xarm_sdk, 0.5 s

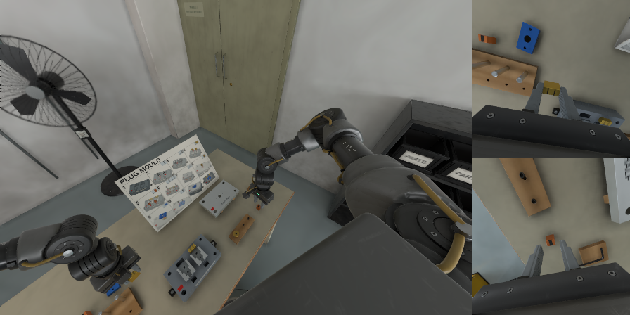R 442 -327 58, 0 0 -100, 97 26 0, 34. L 391 236 98, 0 0 -100, 45 -89 0, 31. Base. Camera 124 -37 770, 64 -33 -69, -45 -89 0
right.set_servo_cartesian([441.7, -326.9, 58.5, -179.9, 0.2, 105.0])
right.set_gripper_position(260)
left.set_servo_cartesian([390.6, 236.1, 98.1, -179.9, -0.3, 27.0])
left.set_gripper_position(241)
base.move(0.0, 0.0, 0.0)

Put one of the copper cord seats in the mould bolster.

right.set_servo_cartesian([441.5, -327.1, 58.5, -179.9, 0.1, 105.0])
left.set_servo_cartesian([371.6, 103.6, 103.7, -180.0, 0.1, 24.6])
left.set_gripper_position(0)
